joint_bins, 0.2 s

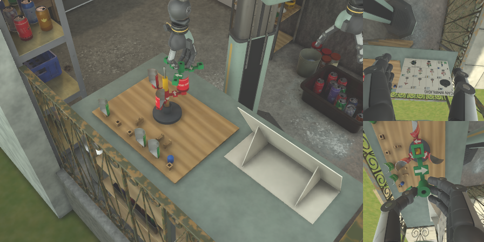R joints 117 10 93 131 67 14 18, 221 -537 341, 1 2 -100, -32 95 1, 23, tips 0 -20 145, 23 18 146, 0 20 147, -23 17 146. L joints 128 2 -110 94 -69 37 24, 482 -47 448, 0 0 -100, 93 37 0, 126, tips 0 76 145, 23 -74 147, 0 -74 147, -23 -74 147. Torso joints 887. Camera 1229 -950 1232, -62 25 -75, 38 92 0

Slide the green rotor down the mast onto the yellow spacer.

135 148 112 123 130 137 109 15 128 130 128 128 127 128 128 127 127 128 128 128 128 128 128 127 128 128 128 255 128 128 128 128 128 128 128 128 128 128 128 128 127
